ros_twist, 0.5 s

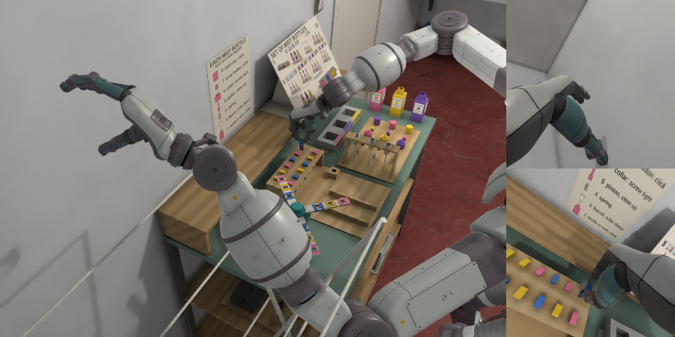R 818 -139 145, 1 -1 -100, 100 0 1, 6, tips 21 39 153, 24 76 155, 9 55 79. L 866 667 702, 91 37 -18, -20 0 -98, 119, tips 21 14 152, 30 -130 154, 6 -130 154. Camera 232 1080 1158, 42 -63 -65, -85 -53 -4

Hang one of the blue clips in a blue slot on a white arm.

right_twist: {linear: {x: -0.034, y: 0.052, z: 0.105}, angular: {x: 0.00, y: 0.00, z: -0.23}}
right_gripper: {position: 0.000}
right_thumb: {thumb_x: 0.000, thumb_y: 0.000, thumb_z: 0.000}
right_index: {index_x: 0.000, index_y: 0.000, index_z: 0.000}
right_middle: {middle_x: 0.000, middle_y: 0.000, middle_z: 0.000}
left_twist: {linear: {x: 0.000, y: 0.000, z: 0.000}, angular: {x: 0.00, y: 0.00, z: 0.00}}
left_gripper: {position: 0.119}
left_thumb: {thumb_x: 0.000, thumb_y: 0.000, thumb_z: 0.000}
left_index: {index_x: 0.000, index_y: 0.000, index_z: 0.000}
left_middle: {middle_x: 0.000, middle_y: 0.000, middle_z: 0.000}
